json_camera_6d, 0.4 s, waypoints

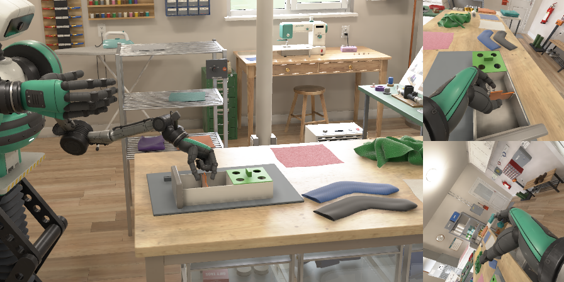R -232 -121 1094, 74 -29 61, 68 27 -69, 96, tips 15 -12 123, 21 106 124, 4 106 125, -13 107 122, -28 104 102. L -19 108 1715, 15 91 -38, -96 5 -27, 19, tips 15 -22 125, 15 -69 126, 7 -43 70, -10 -41 60, -22 -40 54. Base. Camera 713, -2 -95 -31
{"right": {"position": [-0.232, -0.121, 1.094], "rotation": [-0.033, -0.920, -0.391, 0.675, 0.268, -0.687], "gripper": 0.096, "thumb": [0.015, -0.012, 0.123], "index": [0.021, 0.106, 0.124], "middle": [0.004, 0.106, 0.125], "ring": [-0.013, 0.107, 0.122], "little": [-0.028, 0.104, 0.102]}, "left": {"position": [-0.019, 0.108, 1.715], "rotation": [0.226, -0.410, -0.884, -0.962, 0.049, -0.269], "gripper": 0.019, "thumb": [0.015, -0.022, 0.125], "index": [0.015, -0.069, 0.126], "middle": [0.007, -0.043, 0.070], "ring": [-0.010, -0.041, 0.060], "little": [-0.022, -0.040, 0.054]}, "base": [0.000, 0.000, 0.000]}

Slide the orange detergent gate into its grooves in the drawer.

{"right": {"position": [-0.232, -0.121, 1.094], "rotation": [-0.033, -0.920, -0.391, 0.675, 0.268, -0.687], "gripper": 0.096, "thumb": [0.015, -0.012, 0.123], "index": [0.021, 0.106, 0.124], "middle": [0.004, 0.106, 0.125], "ring": [-0.013, 0.107, 0.122], "little": [-0.028, 0.104, 0.102]}, "left": {"position": [-0.019, 0.107, 1.715], "rotation": [0.226, -0.410, -0.884, -0.962, 0.049, -0.269], "gripper": 0.021, "thumb": [0.015, -0.021, 0.125], "index": [0.015, -0.072, 0.125], "middle": [0.006, -0.043, 0.074], "ring": [-0.010, -0.041, 0.065], "little": [-0.021, -0.039, 0.059]}, "base": [0.000, 0.000, 0.000]}
